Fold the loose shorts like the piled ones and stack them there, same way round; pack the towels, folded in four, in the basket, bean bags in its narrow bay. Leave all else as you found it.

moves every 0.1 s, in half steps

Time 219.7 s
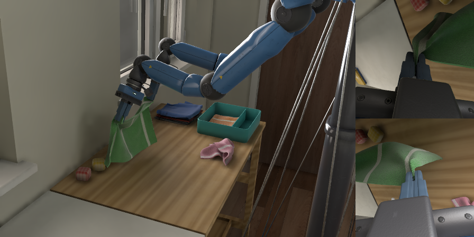C523 R481654670472594479540531586003e575609665 L455657614464585461572551547007e540611590

hold
hold
hold
hold
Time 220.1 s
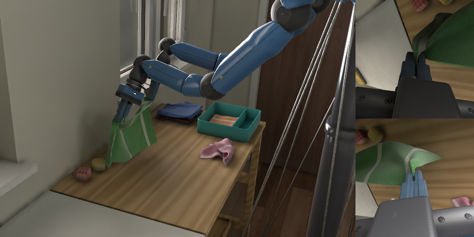C523 R481654670472594479540531586003e575609665 L455657614464585461572551547007e540611590

hold
hold
hold
hold
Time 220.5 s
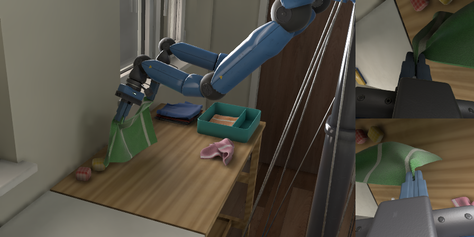C523 R481654670472594479540531586003e575609665 L455657614464585461572551547007e540611590

R501502496 L501506496
R503506494 L503512494
R507512491 L505520489
R508514487 L508522487
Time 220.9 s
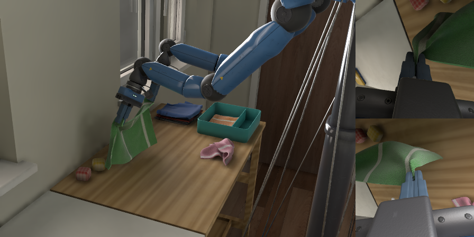C523 R482656669472594479540531586003e576610665 L455659613464585461572551547007e541612589

R512516486 L512522486
R514516486 L515522488
R518518486 L519520488
R522518485 L522518485
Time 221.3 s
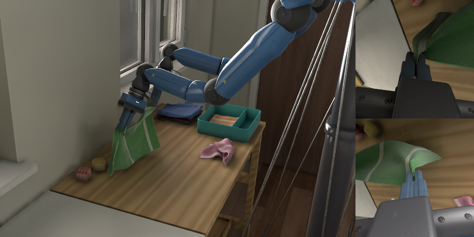C523 R484659667472594479540531586003e580613663 L458665610464585461572551547007e544615586

R526520485 L526518483
R528520484 L528516484500498500500
R528520484 L529516486
R528520484 L529518486
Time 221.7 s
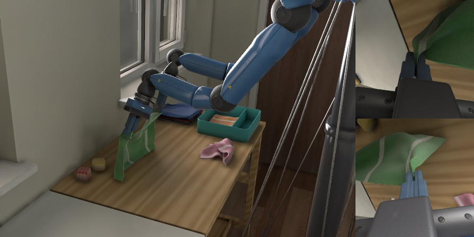C523 R491665663472594479540531586003e586617661 L464669607465585461572551547007e550619583

R530520486 L530518484500498500500
R530518486498500498500 L530516484500496500500
R530518484 L530518486
R532520484500498498500 L532520486502496500500
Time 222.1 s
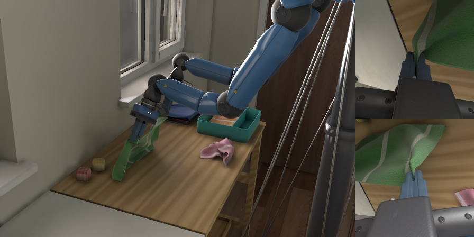C523 R496668660472594479540532586003e592621659 L470672604465585461571551548007e556623579

R534524486500498498500 L532520484
R534528486 L534524484502496498500
R534530484498500498500 L536528483502496498500
R538534481496498499500 L538532481504494498500
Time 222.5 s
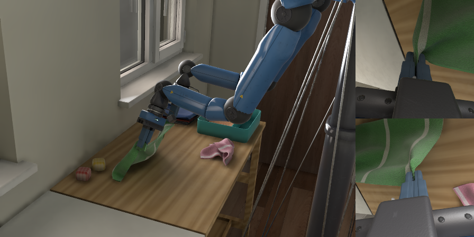C523 R505675656474594478540531586003e599625658 L478679600467586461570550551007e562626575

R538536481 L538534481504494498500
R538538483498498498500 L538536481504494499500
R538538483 L538534483504496499500
R536536483498498498500 L536534483504496498500
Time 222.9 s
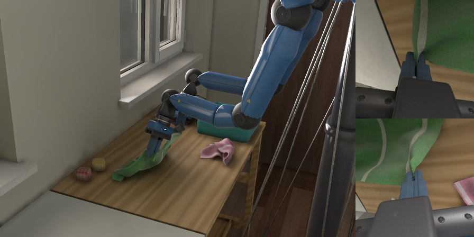C523 R513683652475594476540532586003e607628656 L487686596469588462568548555007e568629570

R536534483498498498500 L534534484504494498500
R534534484498498498500 L534534484504494498500
R532534484496498499500 L532532486504494498500
R532534486496498499500 L532532484504494498500
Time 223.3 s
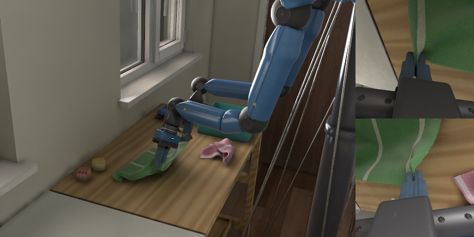C523 R520690649477594474539533586003e613630655 L493693593472589463567545559007e573630566

R532534486498498498500 L532532484504494498500
R534536486498500496500 L532530484504494498500
R534534486 L534530484504492498500
R536534485498498498500 L534532484504492499500
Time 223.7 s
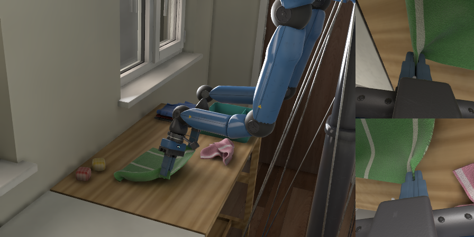C523 R528699646479594472540534585003e619631654 L501701589476590464565542564007e578631563

R536534483 L536532483506492499500
R536534483498498498500 L536532483506490499500
R534534486 L534530484506490499500
R534534486500498498500 L534528484506490499500
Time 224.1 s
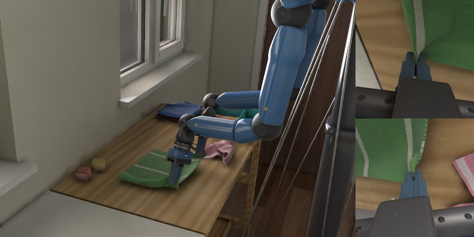C523 R535706643481594471539534585003e624632653 L508707586478592466561540569007e583632559

R532528486499498496500 L532526486504490498500
R529524486498498496500 L527522489502490500500
R521520489 L521516489502490500500
R513512494498500498500 L513510492502492500500
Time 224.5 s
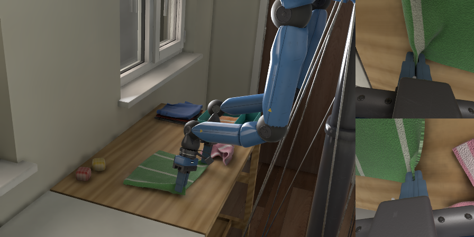C523 R542712640483594470539534586003e628632653 L515713583481593467556538574007e586632556

R506506497 L506504497
R502502500
hold
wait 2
L498498498500500500513
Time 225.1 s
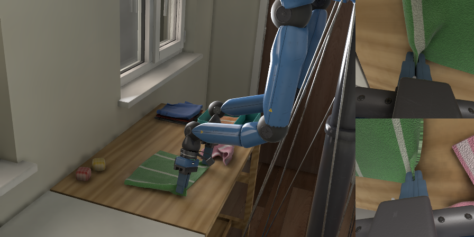C523 R543713639484594470539534585003e628632653 L516714582482593467554537576007e587632556

L495496495500500500529
L493496493
L493496493500500500540
L493496493500500500540
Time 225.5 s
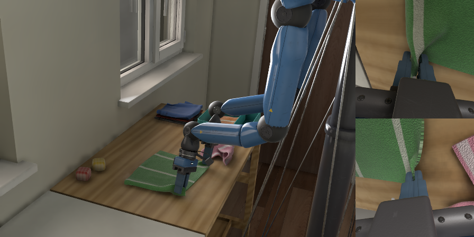C523 R543713639484594470539534585003e628632653 L515713581482593467554537575023e587632556

L495496493500500500533
L497496494
L499498496
hold
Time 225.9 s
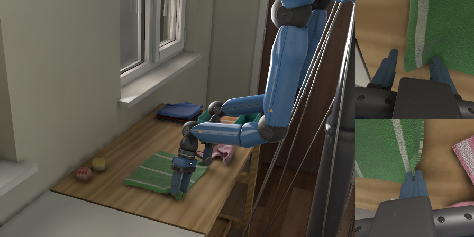C523 R543713639484594470539534585003e628632653 L514712580482593467554537575056e587632556

L500498500
L503490506
L505480511
L508470513
